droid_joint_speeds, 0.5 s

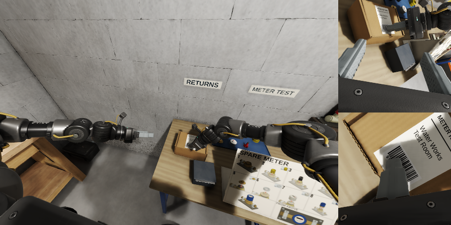R joints 82 14 -111 82 -38 -4 -92, 588 -9 105, 18 44 -88, 92 -38 0, 0. L joints 85 73 -114 128 -3 -3 -69, 479 224 274, 49 -76 -42, -50 -64 58, 79. Torso joints 845. Base. Head 14 39. Camera 132 21 733, 75 19 -63, 25 -97 0

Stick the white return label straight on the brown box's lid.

[0.13, 0.16, 0.08, 0.27, -0.06, -0.04, 0.08, 0.64, 0.00, 0.00, 0.00, 0.02, 0.00, -0.02, 0.00, 0.28, 0.000, 0.000, 0.000, 0.000, 0.00, 0.00]
